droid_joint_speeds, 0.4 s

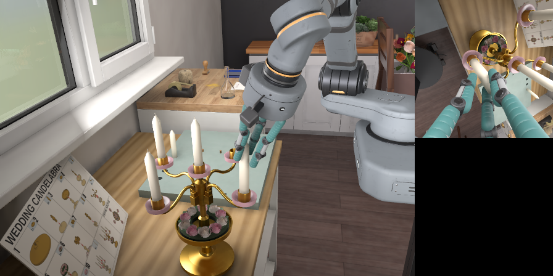R joints 29 -106 29 75 -54 102 112, 391 251 371, 33 -22 -92, 86 46 20, 25. Torso joints 795. Camera 263 933 746, 27 -86 -43, -96 -27 -7

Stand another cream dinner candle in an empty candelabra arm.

[0.05, -0.04, 0.03, 0.03, 0.03, -0.08, 0.06, 0.87, 0.000]
